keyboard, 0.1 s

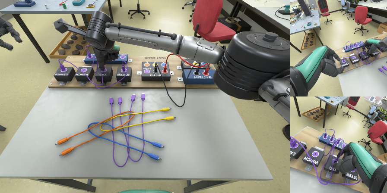R -170 326 438, -25 97 2, 6 -1 100, 10, tips 16 29 124, 16 65 125, 7 44 72, -10 41 64, -21 39 59. L -383 187 361, 46 89 0, -1 1 -100, 13, tips 15 -27 124, 15 -66 125, 6 -43 74, -10 -40 66, -21 -39 59. Base. Head 0 40. Camera 400, 0 77 64, 100 0 0

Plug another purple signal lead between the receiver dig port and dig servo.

R> r4 q1 l3 x1 middle -1 0 1 ring 0 0 2 L> x1
